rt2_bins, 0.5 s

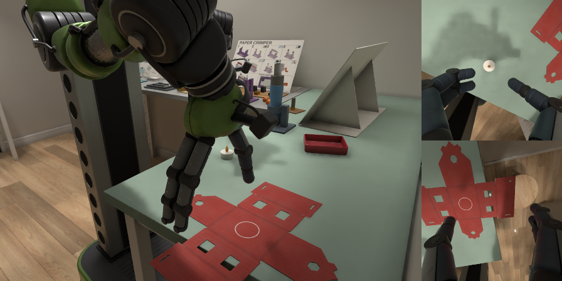R 646 -216 117, 0 -4 -100, 1 -100 4, 126, tips 0 -75 146, 12 74 147, -12 74 147. L 424 56 117, 15 9 -98, 50 -87 0, 52, tips 0 35 132, 12 -34 133, -12 -34 133. Base. Camera 867 -448 322, -65 66 -37, 72 69 -3

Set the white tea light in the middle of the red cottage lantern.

0 128 128 94 128 128 128 0 128 128 128 128 128 128 128 128 128 128 128 94 128 128 128 151 128 128 128 128 128 128 128 128 128 128 128 128
